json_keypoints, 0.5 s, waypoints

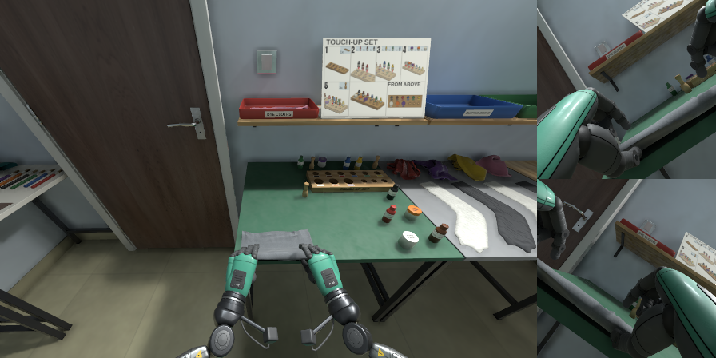R 466 -107 773, 78 26 -57, 55 17 82, 20, tips 15 22 124, 15 70 125, 6 44 73, -10 41 66, -22 39 59. L 466 40 773, 80 -18 -57, -56 11 -82, 15, tips 15 -26 124, 15 -68 125, 7 -43 73, -10 -40 65, -21 -39 59. Base. Head 0 28. Camera 155 0 1294, 81 0 -59, 0 -100 0
{"right": {"points": [372.3, -137.3, 842.2, 454.6, -110.0, 756.9, 476.6, -103.1, 789.9], "thumb": [15.2, 21.8, 123.7], "index": [15.3, 70.2, 124.7], "middle": [6.4, 43.8, 73.5], "ring": [-9.9, 40.5, 65.5], "little": [-21.6, 38.8, 59.3]}, "left": {"points": [369.9, 61.5, 841.6, 456.3, 42.3, 758.7, 475.8, 38.5, 787.2], "thumb": [15.3, -26.0, 124.0], "index": [15.5, -68.0, 124.8], "middle": [6.5, -43.3, 72.9], "ring": [-9.9, -40.3, 64.9], "little": [-21.4, -39.2, 58.8]}, "base": [0.0, 0.0, 0.000], "head": [0.002, 0.490]}

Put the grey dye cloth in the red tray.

{"right": {"points": [379.3, -137.3, 844.7, 462.2, -109.9, 760.1, 483.4, -103.2, 791.9], "thumb": [15.1, 23.5, 123.9], "index": [15.3, 69.3, 125.2], "middle": [6.4, 43.9, 74.6], "ring": [-9.9, 40.1, 66.0], "little": [-21.3, 38.9, 58.9]}, "left": {"points": [374.7, 61.6, 844.6, 460.2, 42.5, 760.3, 481.5, 38.3, 791.6], "thumb": [15.0, -23.0, 124.1], "index": [15.2, -70.6, 124.9], "middle": [6.4, -43.3, 74.7], "ring": [-10.1, -40.3, 65.7], "little": [-21.2, -39.4, 59.0]}, "base": [-0.1, 0.0, 0.000]}
